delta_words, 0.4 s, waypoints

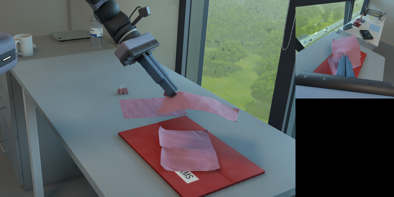R 73 387 928, 65 64 -41, -53 1 -85, 2. Camera 556, 1 41 91, 100 -3 0

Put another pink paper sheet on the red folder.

R left 10 down 94 away 7 cw 1 open 3
